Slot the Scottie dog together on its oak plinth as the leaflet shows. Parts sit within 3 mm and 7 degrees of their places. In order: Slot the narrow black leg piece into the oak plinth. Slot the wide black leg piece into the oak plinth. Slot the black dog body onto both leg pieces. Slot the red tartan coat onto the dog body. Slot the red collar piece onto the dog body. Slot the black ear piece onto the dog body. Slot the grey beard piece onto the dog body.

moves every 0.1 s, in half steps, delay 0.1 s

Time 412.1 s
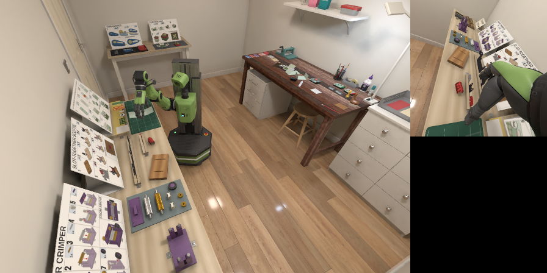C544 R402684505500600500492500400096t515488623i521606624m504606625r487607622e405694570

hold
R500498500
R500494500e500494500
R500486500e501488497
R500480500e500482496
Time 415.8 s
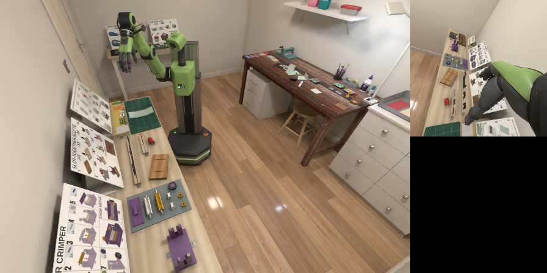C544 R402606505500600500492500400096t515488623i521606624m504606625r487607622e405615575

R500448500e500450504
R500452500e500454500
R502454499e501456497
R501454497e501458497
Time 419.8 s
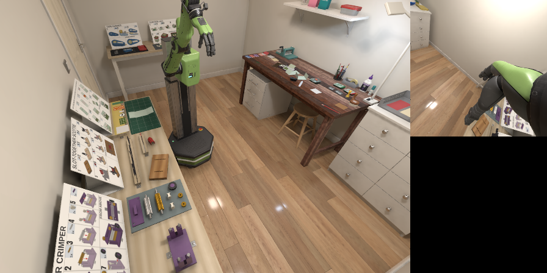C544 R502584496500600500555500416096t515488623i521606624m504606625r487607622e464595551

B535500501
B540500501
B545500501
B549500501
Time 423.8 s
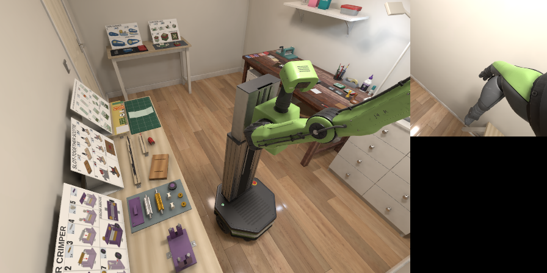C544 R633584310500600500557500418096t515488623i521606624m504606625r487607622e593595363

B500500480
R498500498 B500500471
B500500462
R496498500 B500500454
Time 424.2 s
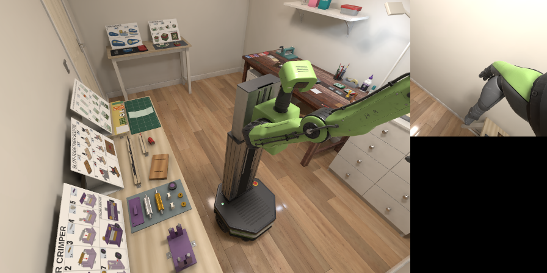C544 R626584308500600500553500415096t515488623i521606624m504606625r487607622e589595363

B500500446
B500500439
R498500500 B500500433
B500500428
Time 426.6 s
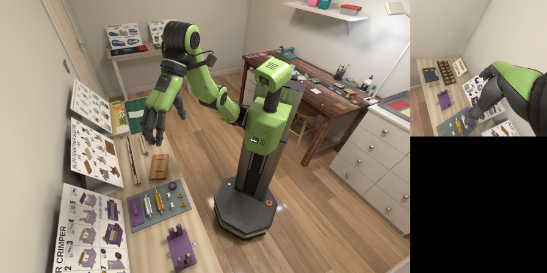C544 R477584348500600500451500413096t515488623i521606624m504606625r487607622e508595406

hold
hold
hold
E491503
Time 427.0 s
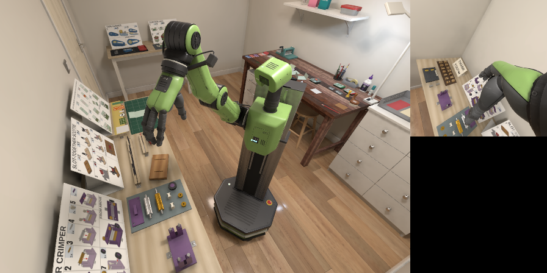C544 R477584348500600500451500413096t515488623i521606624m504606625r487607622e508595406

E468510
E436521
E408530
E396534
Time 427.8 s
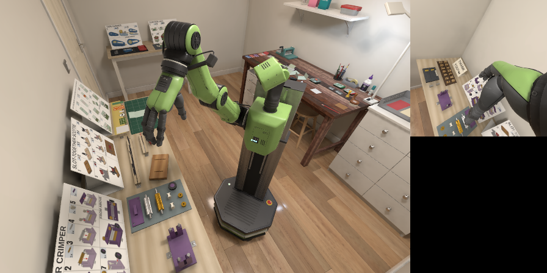C544 R478584348500600500451500413096t515488623i521606624m504606625r487607622e508595406

hold
hold
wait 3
R500496500e500496500
R500486500e500488500
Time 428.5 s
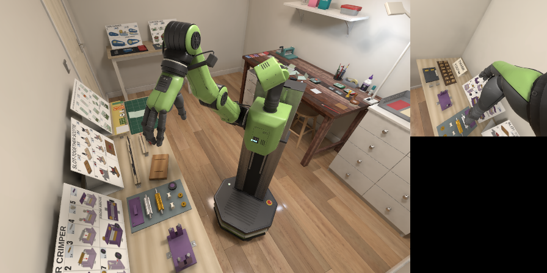C544 R478584348500600500451500413096t515488623i521606624m504606625r487607622e508595406

R502476500e500476500
R502466500e500466500
R500456500e506448512
R500446500e517424530
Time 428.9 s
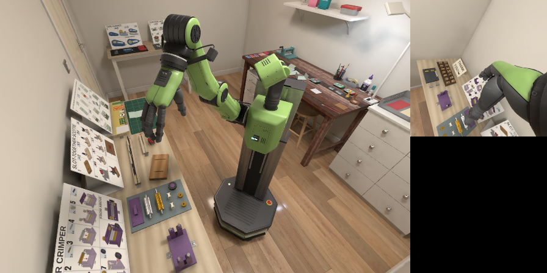C544 R478579348500600500451500413096t515488623i521606624m504606625r487607622e508590407

R500444500e515424528
R502446500e508442512
R500450498e502450504
R498452496e500454500
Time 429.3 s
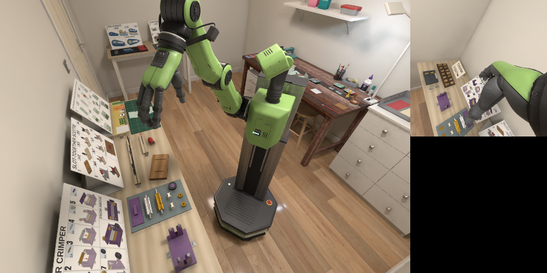C544 R478568349500600499451499413096t515488623i521606624m504606625r487607622e511576411

R498454498e498458498
R500454500e498458496
R500450500e502452504
R500450500e502452504
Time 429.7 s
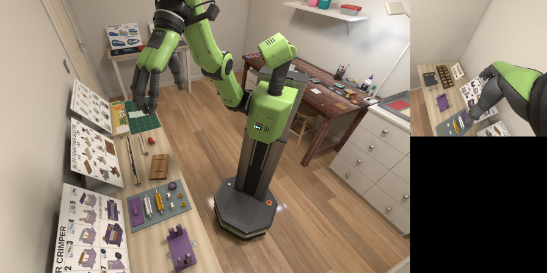C544 R478560348500600500451500413096t515488623i521606624m504606625r487607622e510566411

R500452500e500454500
R500452498e500454500
R500452498e500456498
R500452498e498458498
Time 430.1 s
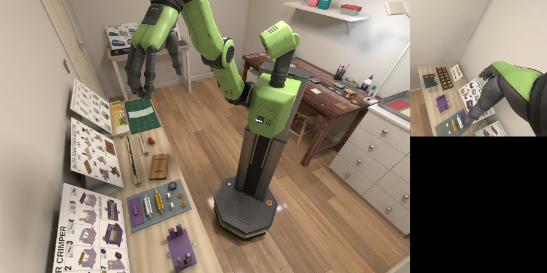C544 R478548348500600499451499413096t515488623i521606624m504606625r487607622e511556411

R500452498e500454500
R500452500e500454502
R500450500e502452502
R500454500e496460494
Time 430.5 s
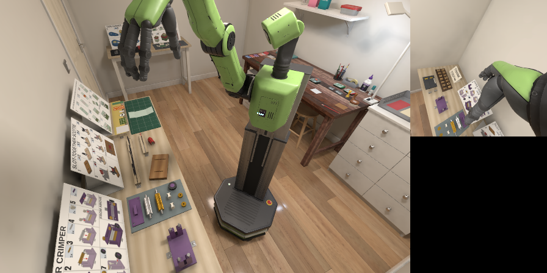C544 R478538348500600499451499413096t515488623i521606624m504606625r487607622e510546411

R500460500e485484472
R500474498e481500466
R498488496e490500482
hold
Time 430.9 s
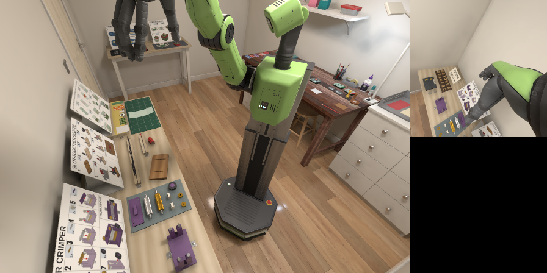C544 R478531348500600499451499413096t515488623i521606624m504606625r487607622e508541406

hold
hold
hold
hold
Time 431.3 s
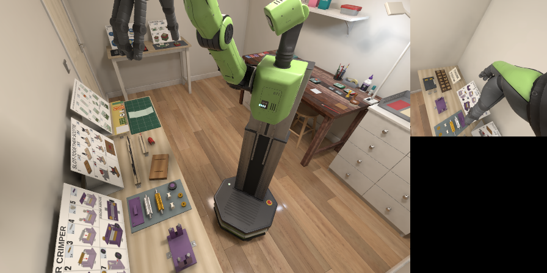C544 R477530348500600500451500413096t515488623i521606624m504606625r487607622e508541406

hold
Ri501500500r500495501
Rm501500500r500472499
R502498502i502500500m502500500r501440477
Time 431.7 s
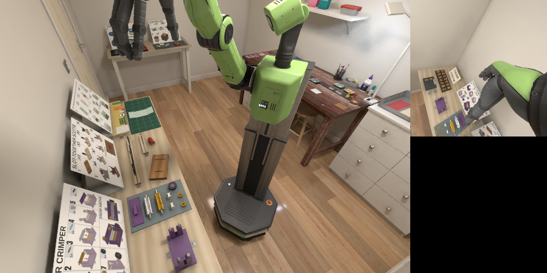C544 R477530348500600500451500413096t515488623i521606624m504606625r487606622e508541406

Rr502442452
Rr505467452
Rr502492468
hold
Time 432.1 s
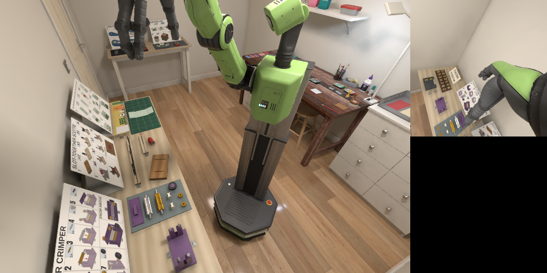C544 R478530348500600500451500413096t515488623i523606624m506606625r490541579e508541406

Rr500500494
R496500504500502498500t500506501i501490501m500493500
R482502512500506494500t500512501i501485501m500488500
R464508523502510488500t500512501i500486500m500488500
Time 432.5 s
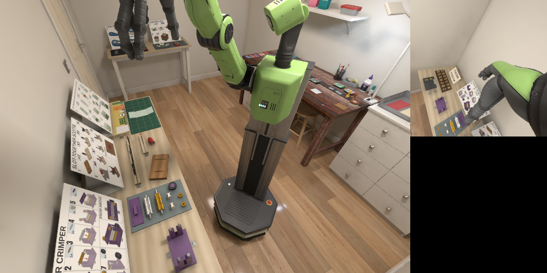C544 R477530348500600500450500413096t515489623i523603625m506605625r490540566e508540406

R449524541508514480500t500513500i500489500m500488500
R439538555511518472500t500512500i500488500m500488500e469482547
R429544559509518472500t500513500i500487500m500488500
R423540560505518474500t500513500i500488500m500488500
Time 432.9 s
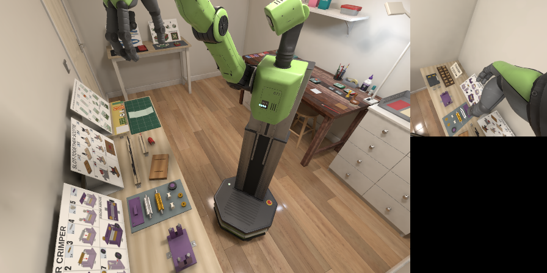C544 R468534356514599504443511419066t515506624i524585625m506588625r490540566e503537414

R417538560498520478500t500511500i500488500m501488500
R413540558496522480500t500510500i500488500m501488500
R413544556496522482500t500509500i500495500m500488500
R415552554498520482500t500510500i500495500m500495500
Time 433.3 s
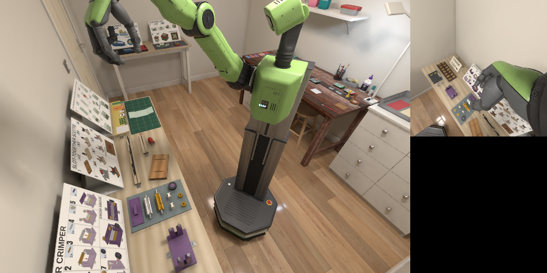C544 R452543369532595501435523427036t515520624i524569625m507573625r490540566e493537424

R419560552500520482500t500503500i500498500m500495500
R425564553502520482500t500504500
R429568555502520482500t500502499i500498499m500497499
R433574555502520482500t500501500i500499500m500499500
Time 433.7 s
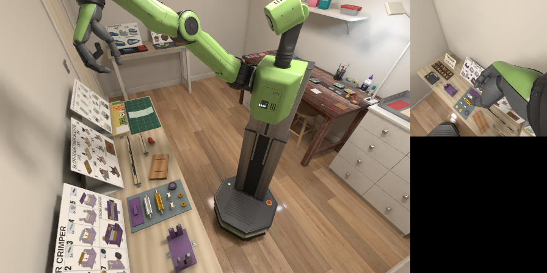C544 R435555380544589495429532438023t515527624i524565625m507565626r490540566e481544430

R437576555504520482500t500501500
R443580557506520482500i500501500
R447582557506518482500
R451584555508518484500
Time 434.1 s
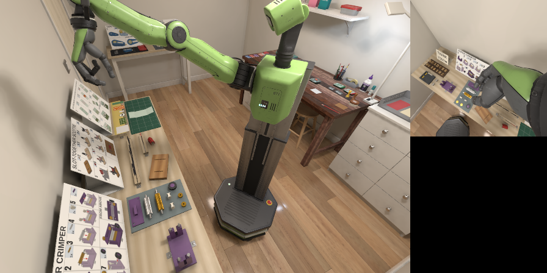C544 R422571391555583490426544449020t515529624i524564625m507564625r490540566e472553436

R457586557510518484500
R461588557510518484500
R467590557512518484500
R471594557514518484500
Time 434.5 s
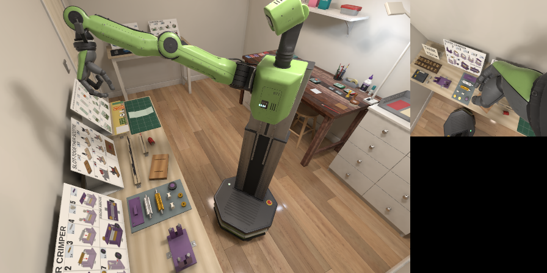C544 R414586402563577488426554461021t515529624i524564625m507564626r490540566e465562441

R477596556516516484500
R483596554516516484500
R487596552518514484500
R489596550522512486500
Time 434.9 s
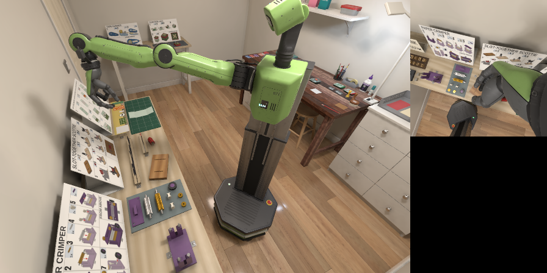C544 R408606414570570487429566476021t515529624i524564625m507564626r490540566e460573445

R489598550528512491500
R485596548530512497500
R481592548532510503500
R477580550534508509500
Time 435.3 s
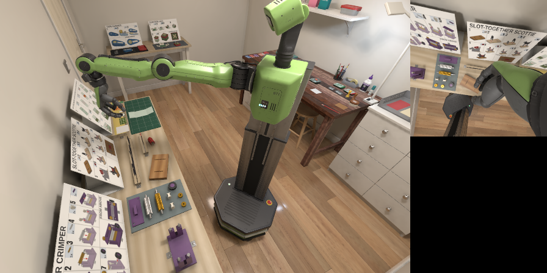C544 R405629426575566493434575498021t515529624i524564625m507564626r490540566e456586445

R475568548534506513500
R477560546534504517500
R479554542534500519500
R483552540532498519500
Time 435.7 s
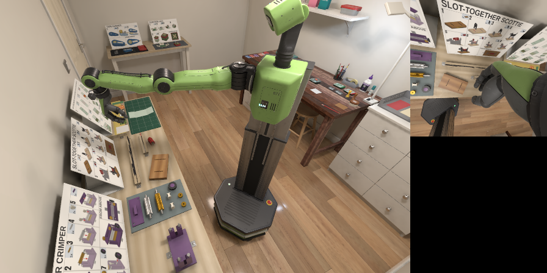C544 R400644437569572506428567519021t515529624i524564625m507564626r490540566e455602445

R487550540532496519500
R493552540534496519500
R499556544534494517500
R499558546532492517500
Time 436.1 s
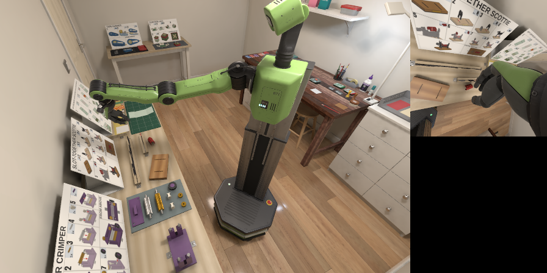C544 R397655446558577525419551531021t515529624i524564625m507564626r490540566e456619449

R491558546528488519500
R481560544524482520500
R475558542522480522500
R473558539520476522500
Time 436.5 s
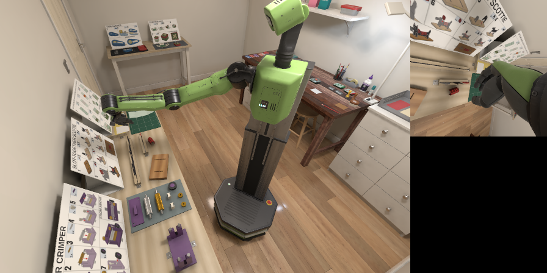C544 R395666455547577543412535534020t515529624i524564625m507564626r490540566e460632457

R473556537518474520500
R473554537516472518500
R473552537516470518500
R473552537514470518500
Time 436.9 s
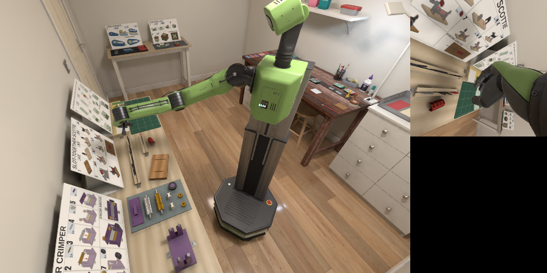C544 R388680465523575562403515518020t515529624i524564625m507564626r490540566e464640467

R475552538512468516500
R473550539510466514500
R471548541508466514500
R471546543506466514500
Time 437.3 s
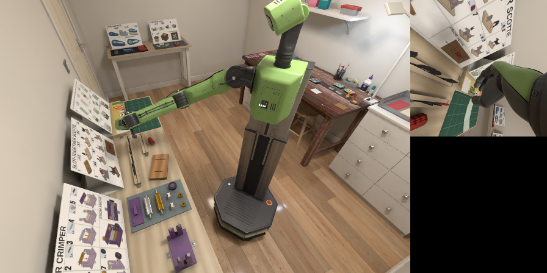C544 R382689472502570571400504499020t515529624i524564625m507564626r490540566e469644478

R473544543504464512500
R475536542502466510500
R481522530500476506500
R490510518498484504500
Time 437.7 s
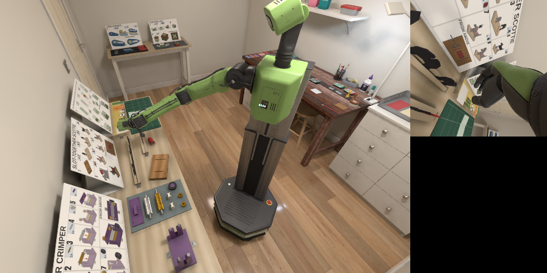C544 R374699483475566571404495471020t515529624i524564625m507564626r490540566e472643488

hold
R498500500
R500500498500500500500
hold
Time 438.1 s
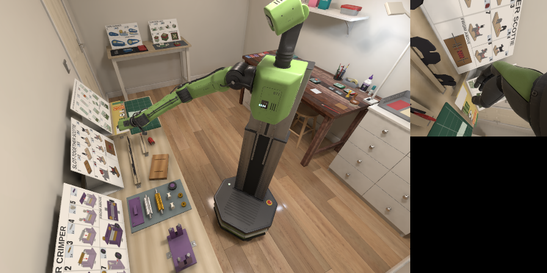C544 R373700485469566568407493465020t515529624i524564625m507564626r490540566e472642490

hold
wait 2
R498514490502496494500
R496528480502494490500
R497540472498494488500
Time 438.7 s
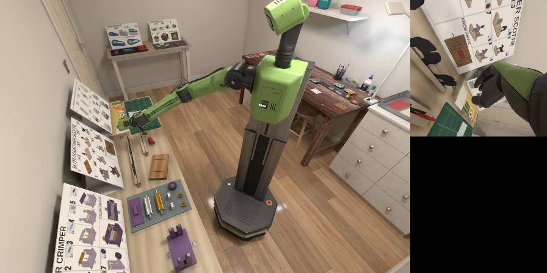C544 R372701484469566568407495464020t515529624i524564625m507564626r490540566e472643489

R495546472492496490500
R496554478490498492500
R498554488488498494500
R498554498488498496500
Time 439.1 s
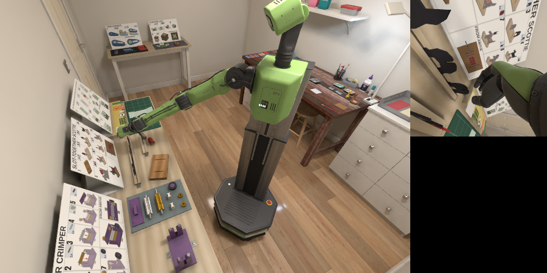C544 R372710479472570566408500461020t515529624i524564625m507564626r490540566e472648479

R498550502488498496500
R500540500492498496500
R502524498494498498500
R504510498
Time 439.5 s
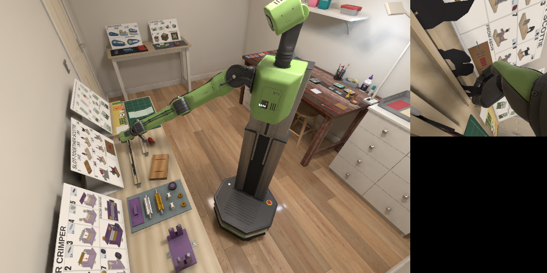C544 R371722479475577559408500460020t515529624i524564625m507564626r490540566e469648467

R502502500
hold
hold
Rt500504500i500497500m500495500
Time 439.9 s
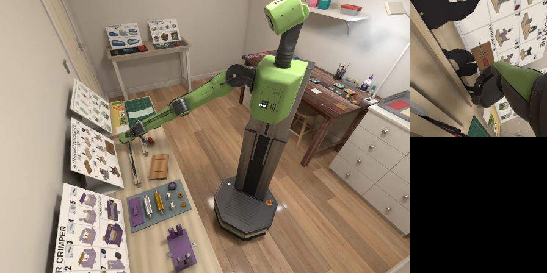C544 R372723478474578557409500459020t515529624i524564625m507564626r490540566e469648465

Rt500505500i500496500
Rm500494500
Rt500504500i500496500m500494500
Rt500504500i500496501m500494500
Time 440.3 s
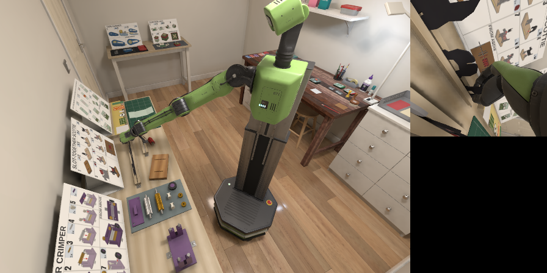C544 R372723478475578557409500459012t515533624i524561625m507559626r490540566e469648465

Rt500504500i500496500m500494499
Rt500504500i500495500m500495500
Rt500504500i500494500
Rt499500500i500495500m499500500
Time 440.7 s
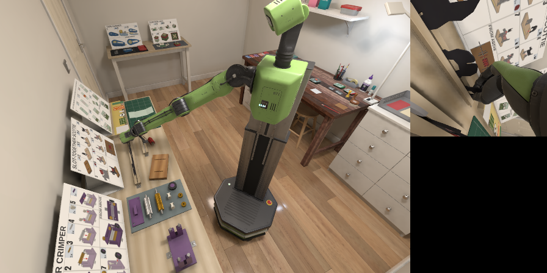C544 R372723478475578558409500459003t515537624i524557625m507553625r490540566e469648465

Rt500504499i499499499m499497498
Rt501509497i499498498m499494497r500500499
Rt501515495i498496498m500492497r500500497
Rt501515494i499495498m500492496
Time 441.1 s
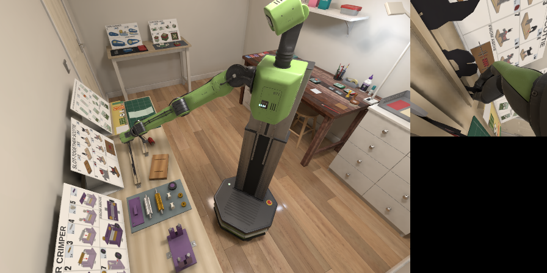C544 R372723478475578558409500459000t515538625i524554625m506552626r490540566e469648465

R500494500i499494498r500500497
R500490500502500502500t501514495m499491496r500500497
R500482500504500502500
R502478500506502502500r500500497
